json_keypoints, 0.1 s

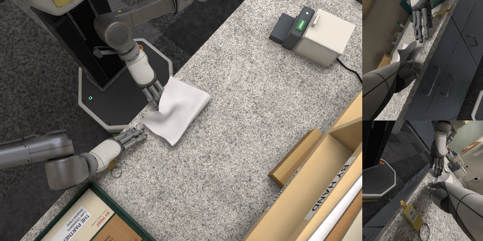R 401 -297 3, 22 -5 -97, -4 100 -6, 38, tips 31 105 101, 28 152 109, 5 166 110, -19 157 105. L 300 -32 -2, 3 30 -95, -92 39 9, 40, tips 30 -105 101, 29 -155 104, 5 -166 110, -19 -156 105. Camera 623 -233 953, -15 17 -97, 75 66 -1
{"right": {"points": [374.1, -290.6, 120.2, 402.0, -325.2, 5.2, 399.6, -267.9, 1.7], "thumb": [30.5, 104.9, 100.8], "index": [28.4, 151.7, 108.8], "middle": [4.8, 165.6, 110.1], "ring": [-19.3, 156.6, 105.0]}, "left": {"points": [296.9, -67.4, 112.0, 272.7, -20.0, 0.4, 327.6, -43.1, -5.3], "thumb": [30.4, -104.5, 101.2], "index": [28.8, -155.4, 104.2], "middle": [4.7, -165.6, 110.2], "ring": [-19.4, -156.4, 105.1]}}

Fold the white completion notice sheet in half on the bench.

{"right": {"points": [372.3, -287.4, 120.9, 397.0, -321.6, 5.0, 394.3, -264.5, 1.7], "thumb": [30.7, 104.9, 101.0], "index": [28.7, 154.9, 104.8], "middle": [5.1, 165.8, 109.8], "ring": [-19.4, 156.1, 105.3]}, "left": {"points": [297.6, -67.6, 111.2, 273.1, -20.2, -0.2, 326.8, -42.8, -6.3], "thumb": [30.2, -104.3, 101.8], "index": [28.9, -154.4, 104.1], "middle": [5.7, -163.6, 112.6], "ring": [-19.5, -156.6, 105.0]}}
